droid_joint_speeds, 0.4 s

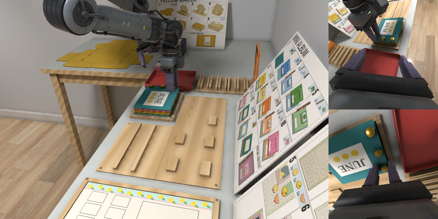R joints -10 -1 -26 85 21 -76 52, 326 -100 50, 0 -1 -100, 73 68 0, 28. L joints 16 29 -48 70 -59 8 143, 325 57 107, -14 -82 -55, -82 41 -40, 94. Torso joints 773. Base. Camera -50 -876 463, 34 79 -52, 90 -43 -5

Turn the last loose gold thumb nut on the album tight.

[0.09, 0.26, -0.06, 0.03, -1.06, -0.04, -1.12, 0.71, 0.00, 0.00, 0.00, 0.00, 0.00, 0.00, 0.00, 0.00, 0.000, 0.000, 0.000, 0.000]
